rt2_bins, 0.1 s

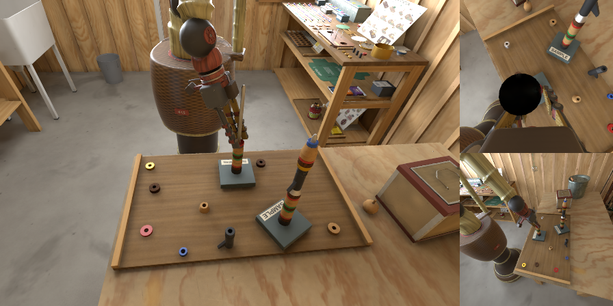R 486 274 172, 6 38 -92, 99 -17 -1, 30. Camera 1018 332 622, -72 -10 -69, -18 98 4

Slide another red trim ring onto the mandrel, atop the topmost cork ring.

0 128 128 128 128 128 128 175
